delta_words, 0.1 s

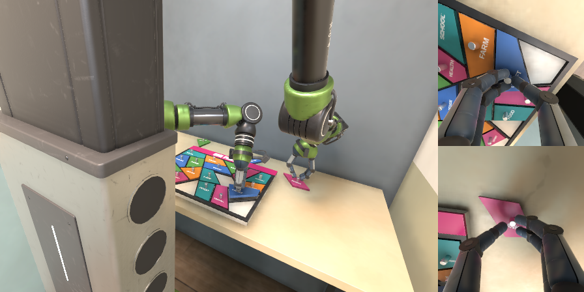R 359 429 758, 0 100 0, 97 0 -26, 13, tips 0 -15 146, 12 15 147, -12 15 147. L 102 408 616, 3 100 3, -19 3 -98, 0, tips 0 8 145, 12 -11 147, -12 -6 146. Base. Camera 1267, 3 40 92, 100 -8 0

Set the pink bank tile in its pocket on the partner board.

R down 9 away 1 tipaway 0 close 9t500506500i500495500m500495500 L down 9 away 1 tipaway 0t500497499i500503499m500502499 B500500500
